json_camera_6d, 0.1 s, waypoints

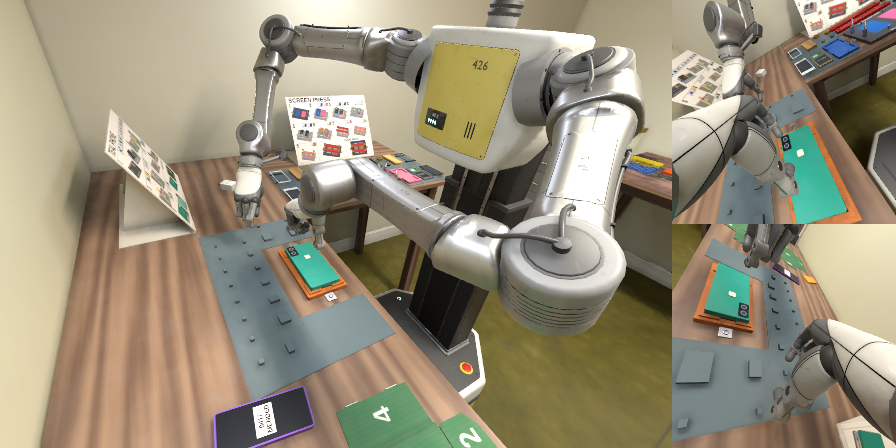R -230 -9 867, -7 84 53, 0 54 -84, 28, tips 15 20 122, 17 81 123, 7 47 80, -11 44 71. L -62 35 733, 3 79 61, 58 49 -65, 27, tips 15 -20 122, 16 -81 124, 7 -47 80, -11 -43 72. Base. Camera 528, 7 -84 -54
{"right": {"position": [-0.230, -0.009, 0.867], "rotation": [0.997, 0.062, 0.038, -0.001, 0.536, -0.844], "gripper": 0.028, "thumb": [0.015, 0.020, 0.122], "index": [0.017, 0.081, 0.123], "middle": [0.007, 0.047, 0.080], "ring": [-0.011, 0.044, 0.071]}, "left": {"position": [-0.062, 0.035, 0.733], "rotation": [0.815, -0.370, 0.447, 0.580, 0.485, -0.655], "gripper": 0.027, "thumb": [0.015, -0.020, 0.122], "index": [0.016, -0.081, 0.124], "middle": [0.007, -0.047, 0.080], "ring": [-0.011, -0.043, 0.072]}, "base": [0.000, 0.000, 0.000]}

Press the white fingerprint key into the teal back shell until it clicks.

{"right": {"position": [-0.229, -0.009, 0.866], "rotation": [0.997, 0.070, 0.033, -0.010, 0.537, -0.843], "gripper": 0.029, "thumb": [0.015, 0.019, 0.122], "index": [0.017, 0.081, 0.123], "middle": [0.007, 0.047, 0.079], "ring": [-0.011, 0.043, 0.072]}, "left": {"position": [-0.021, 0.081, 0.660], "rotation": [0.815, -0.378, 0.439, 0.579, 0.490, -0.652], "gripper": 0.028, "thumb": [0.015, -0.021, 0.123], "index": [0.017, -0.080, 0.124], "middle": [0.007, -0.047, 0.080], "ring": [-0.011, -0.043, 0.071]}, "base": [0.000, 0.000, 0.000]}
